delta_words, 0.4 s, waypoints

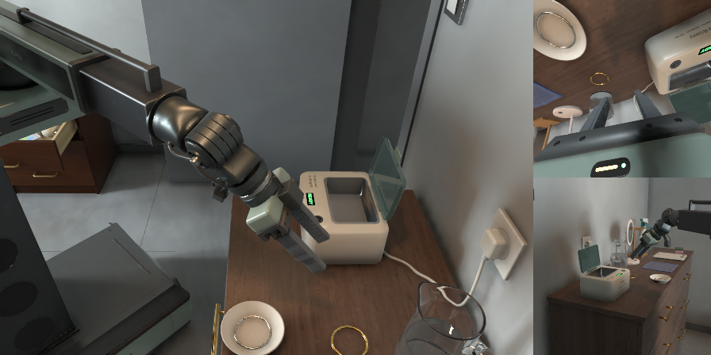R 93 535 500, 64 76 -11, 20 -3 98, 56. Camera 1477, 1 61 79, 100 -1 0

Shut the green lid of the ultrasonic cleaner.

R right 91 up 49 away 114 tipnear 2 ccw 8 tipright 15
